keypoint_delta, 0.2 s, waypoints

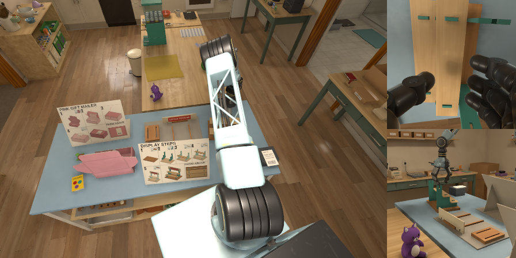R 235 1009 890, 0 100 3, 1 -3 100, 44, tips 0 -35 176, 30 32 178, 0 32 178, -30 32 178. Camera 1215, 0 81 59, 100 0 0

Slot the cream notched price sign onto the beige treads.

R421464514501500508501501487t500506500i500492500m500493500r500493500
